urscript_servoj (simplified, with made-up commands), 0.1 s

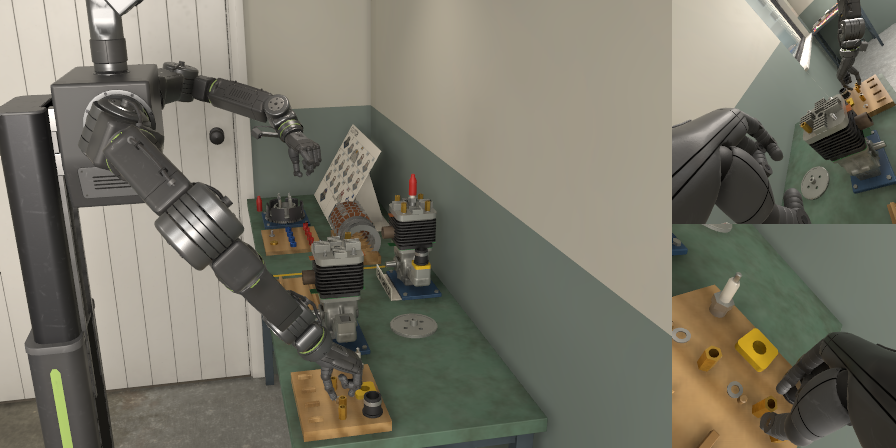R joints 64 65 -120 102 -2 -30 98, 430 -316 56, 0 1 -100, 99 12 0, 12, tips 12 22 105, 12 56 106, 6 37 62, -8 34 55, -18 33 50. L joints 80 79 -95 114 130 -37 -61, 447 227 314, 12 -29 -95, -35 88 -31, 18, tips 14 -18 90, 14 -60 91, 5 -36 62, -8 -34 55, -18 -32 50. Torso joints 856. Base. Camera 230 -1392 776, 17 93 -34, 98 -18 -2
right: servoj([1.1250, 1.1312, -2.0919, 1.7792, -0.0266, -0.5200, 1.7141])
right: rq_move(219)
right: set_thumb([0.012, 0.022, 0.105])
right: set_index([0.012, 0.056, 0.106])
right: set_middle([0.006, 0.037, 0.062])
right: set_ring([-0.008, 0.034, 0.055])
right: set_little([-0.018, 0.033, 0.050])
left: servoj([1.4036, 1.3875, -1.6574, 1.9841, 2.2644, -0.6516, -1.0726])
left: rq_move(198)
left: set_thumb([0.014, -0.018, 0.090])
left: set_index([0.014, -0.060, 0.091])
left: set_middle([0.005, -0.036, 0.062])
left: set_ring([-0.008, -0.034, 0.055])
left: set_little([-0.018, -0.032, 0.050])
set_torso([0.856])
set_base([0.000, 0.000, 0.0000])

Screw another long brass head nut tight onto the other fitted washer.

right: servoj([1.0880, 1.1128, -2.0727, 1.7488, -0.0586, -0.5149, 1.7419])
right: set_thumb([0.013, 0.022, 0.105])
right: set_index([0.013, 0.056, 0.106])
right: set_ring([-0.009, 0.033, 0.055])
right: set_little([-0.017, 0.033, 0.049])
left: rq_move(197)
left: set_middle([0.005, -0.037, 0.062])
left: set_little([-0.017, -0.033, 0.050])
set_base([0.000, 0.000, 0.0002])
